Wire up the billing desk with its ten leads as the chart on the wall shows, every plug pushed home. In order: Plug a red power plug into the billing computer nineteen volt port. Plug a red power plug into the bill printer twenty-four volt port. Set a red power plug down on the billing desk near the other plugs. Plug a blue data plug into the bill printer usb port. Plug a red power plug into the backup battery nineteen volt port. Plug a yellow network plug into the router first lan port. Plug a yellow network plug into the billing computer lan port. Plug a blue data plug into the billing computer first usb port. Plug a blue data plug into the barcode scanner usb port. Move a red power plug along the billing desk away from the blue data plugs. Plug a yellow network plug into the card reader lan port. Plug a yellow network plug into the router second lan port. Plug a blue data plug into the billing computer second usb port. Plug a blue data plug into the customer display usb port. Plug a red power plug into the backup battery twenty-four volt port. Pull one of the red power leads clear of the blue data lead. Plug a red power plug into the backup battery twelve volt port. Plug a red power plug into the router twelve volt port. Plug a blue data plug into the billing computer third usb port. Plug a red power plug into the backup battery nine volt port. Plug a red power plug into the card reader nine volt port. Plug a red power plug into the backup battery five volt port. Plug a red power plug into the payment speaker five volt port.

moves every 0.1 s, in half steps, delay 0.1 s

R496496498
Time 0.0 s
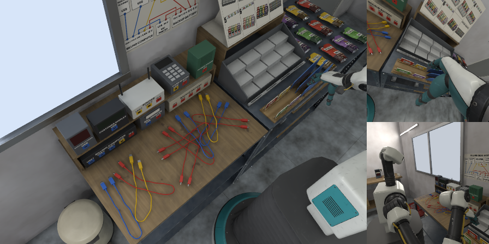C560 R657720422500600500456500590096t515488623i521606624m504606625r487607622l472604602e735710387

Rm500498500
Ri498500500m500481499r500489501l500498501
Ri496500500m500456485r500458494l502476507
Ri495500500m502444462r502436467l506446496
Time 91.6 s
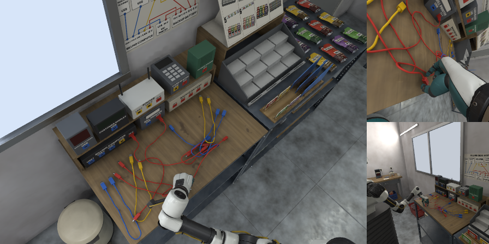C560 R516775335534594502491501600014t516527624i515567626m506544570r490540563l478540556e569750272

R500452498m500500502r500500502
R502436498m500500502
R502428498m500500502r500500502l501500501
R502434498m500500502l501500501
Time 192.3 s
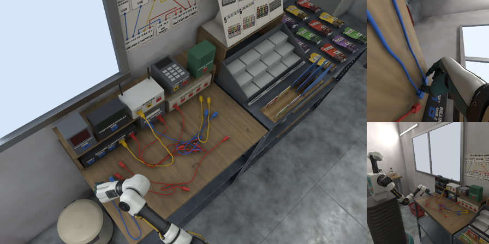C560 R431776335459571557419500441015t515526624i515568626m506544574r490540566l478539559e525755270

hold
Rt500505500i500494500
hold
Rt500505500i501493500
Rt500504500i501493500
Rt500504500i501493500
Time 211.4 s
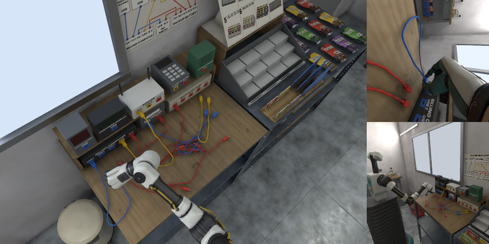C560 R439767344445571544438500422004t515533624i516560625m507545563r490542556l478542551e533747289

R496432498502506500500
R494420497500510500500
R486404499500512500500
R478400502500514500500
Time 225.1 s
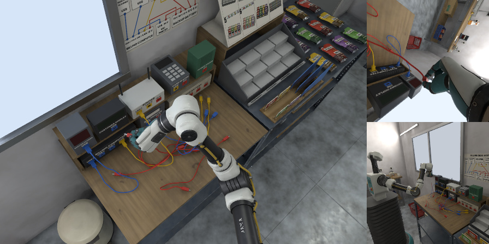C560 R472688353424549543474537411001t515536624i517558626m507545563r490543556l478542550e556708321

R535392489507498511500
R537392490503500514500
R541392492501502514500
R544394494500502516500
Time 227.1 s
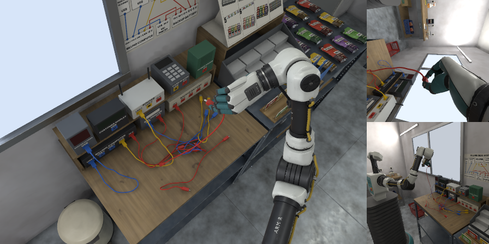C560 R528655356433570526452486414001t515535624i516558626m507545563r490544556l478542551e591679317

R439576454486474479500t502517494i503483494
R439580450490472481500t503520493i503481493
R443580449492470483500t503523492i503478491
R445582449494470484500t504525490i503475489
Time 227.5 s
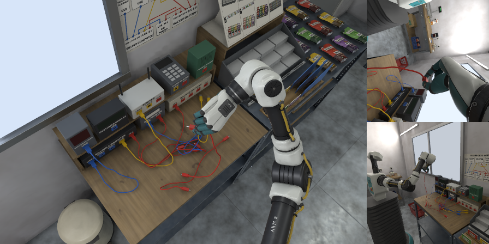C560 R518670347440579510465484408001t514536624i519557626m507545563r490544556l478542551e589682317

R447582449499472486500t505527489i502473487
R449584449501472490500
R451588451503472494500
R453588452506472497500
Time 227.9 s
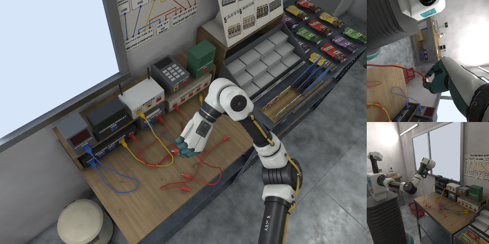C560 R506690335447585496485486402000t514536624i516557626m507545563r490544556l478542551e584691319

R453588452508472501500
R451586453510474503500
R451588455511474507500
R449588455509476509500
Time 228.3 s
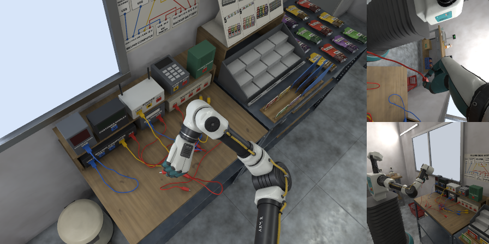C560 R498707327447584492502492400000t514536624i516557626m507545563r490544556l478542551e580699319

R450588457507478511500
R448588457507482513500
R448588459506484516500
R448590459504488516500
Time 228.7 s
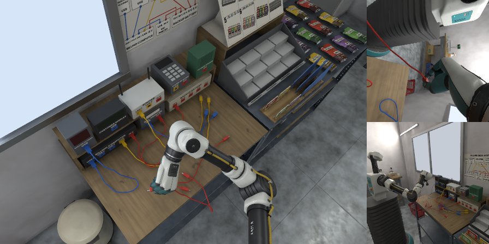C560 R487726319441580488517498401000t514536624i516557626m507545563r490544556l478542551e573714316

R448592461503492514500t507527488
R446590463501498514500
R446588463499502512500
R448590463499506512500
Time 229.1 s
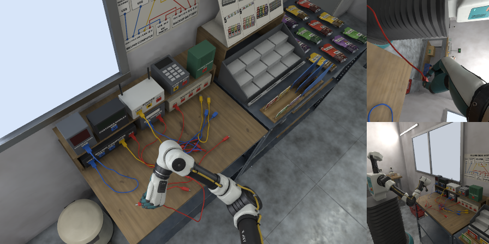C560 R476745311434574486522501402000t515536624i516558626m507545563r490544556l478542551e565732308

R452584467499508510500
R470552479499508506500
R489516491t504526489i505473487
hold
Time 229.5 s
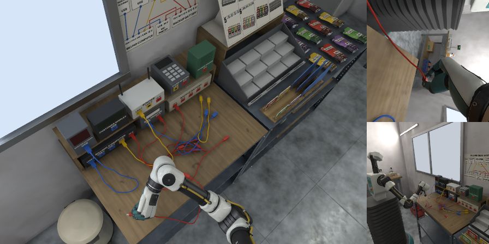C560 R467759306429569488517500401000t516536624i516558626m507545563r490544556l478542551e559745296

R502496498t502519493i503480492l501500500
Rt501512496i502487495
R500496496
hold
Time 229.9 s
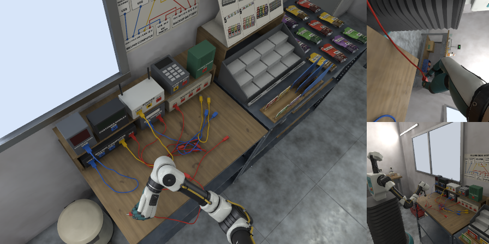C560 R468759306429569488517500401001t516536625i516558626m507545563r490544556l478542551e559745296

R491518491500502500500
R478546484498506502500
R476562482498510500500
R485558487500510498500t500513496i502486495
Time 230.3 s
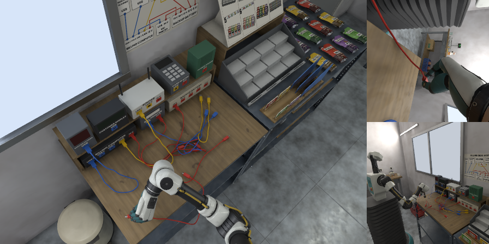C560 R465765304428569489514499401001t516535625i516558626m507545563r490544556l478542551e557748292

R495548492502508496500t501515495i503484494
R500536496502506496500t500513496i502486495
R502518498
hold
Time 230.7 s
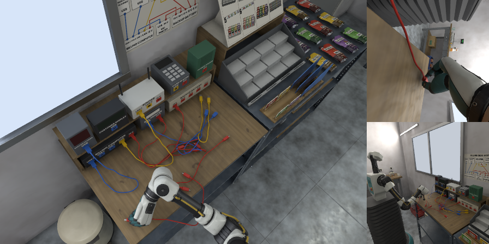C560 R464775303430571493509500400001t515535625i516558626m507545563r490544556l478542551e555753285

R500498498
hold
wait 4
Rt501509497i502490497
Rt500503499i500497499
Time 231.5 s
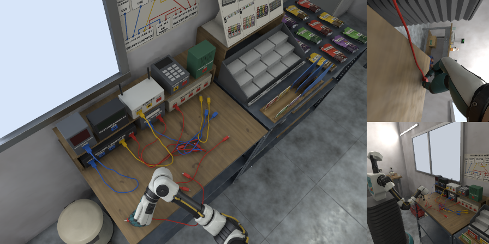C560 R464775303430571493509500400002t515535625i516558626m507545563r490544556l478542551e555753285

Rt500499500i500501500
Rt500497500i499503500
Rt500495500i499505500m500500501
Rt500492499i499509499m500500502r500500503l500499501
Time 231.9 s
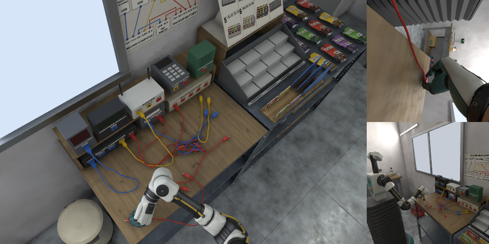C560 R464775303430571493509500400005t515533625i515560626m507545563r490544556l478542551e555753285

Rt500494500i499506500m500499507r500498506l501498505
Rt500497500i500503500m500499504r500497507l500498504
R500496498m499499507r500499504l501498504
R500486498m499500505r500500502l501498503
